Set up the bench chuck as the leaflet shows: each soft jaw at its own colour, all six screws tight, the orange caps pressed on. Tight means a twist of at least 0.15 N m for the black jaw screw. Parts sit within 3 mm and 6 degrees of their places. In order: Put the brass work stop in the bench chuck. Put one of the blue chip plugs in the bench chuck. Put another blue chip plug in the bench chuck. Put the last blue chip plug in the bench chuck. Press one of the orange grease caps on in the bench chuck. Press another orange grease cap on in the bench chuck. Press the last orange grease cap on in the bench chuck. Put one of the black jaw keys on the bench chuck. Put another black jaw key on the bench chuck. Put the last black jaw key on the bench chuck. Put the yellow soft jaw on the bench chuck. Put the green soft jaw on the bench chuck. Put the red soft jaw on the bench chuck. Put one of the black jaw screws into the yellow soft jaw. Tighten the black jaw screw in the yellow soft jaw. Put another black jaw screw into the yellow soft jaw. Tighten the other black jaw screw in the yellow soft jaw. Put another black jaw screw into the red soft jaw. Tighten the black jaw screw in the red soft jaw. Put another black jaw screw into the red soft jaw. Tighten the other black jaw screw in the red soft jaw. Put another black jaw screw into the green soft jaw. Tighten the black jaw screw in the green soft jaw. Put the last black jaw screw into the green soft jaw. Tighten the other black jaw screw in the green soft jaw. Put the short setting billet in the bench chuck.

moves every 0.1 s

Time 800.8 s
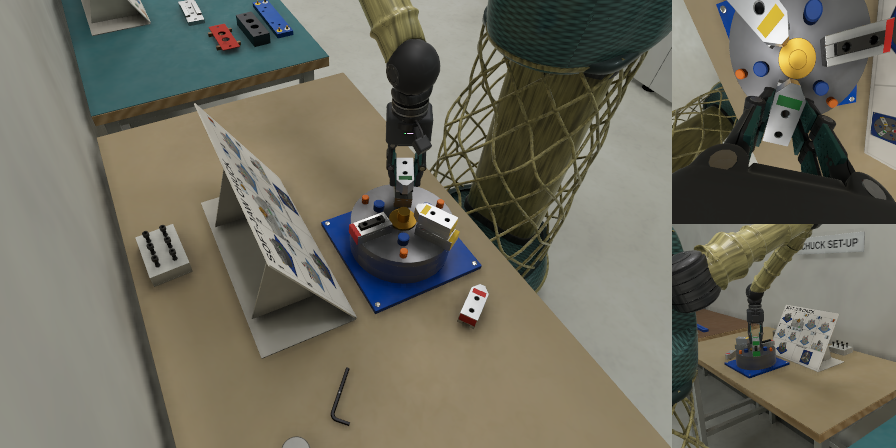C550 R534667428508600499401508508033e486535513

R495504501499500486500
R498503500499500492500
R501503500
R504501499
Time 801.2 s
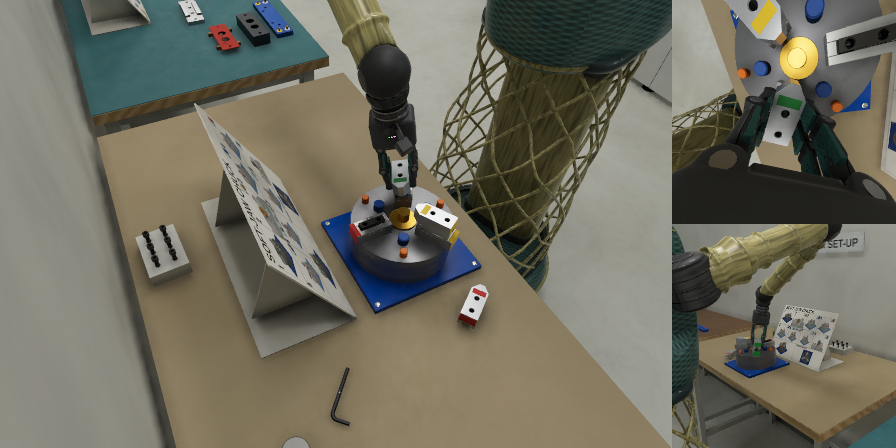C550 R532669429521598498403522508033e479544520

R505501499500500501500
R505501500501500507500
R505502500501500513500
R505503499501500515500
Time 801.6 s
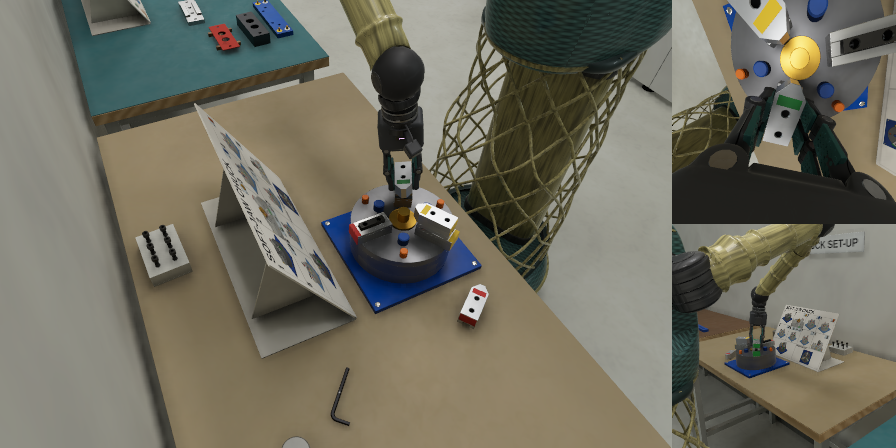C550 R534670428512599499401512508033e485538513

R503504499501500512500
R500503500500500507500
R499501501
hold
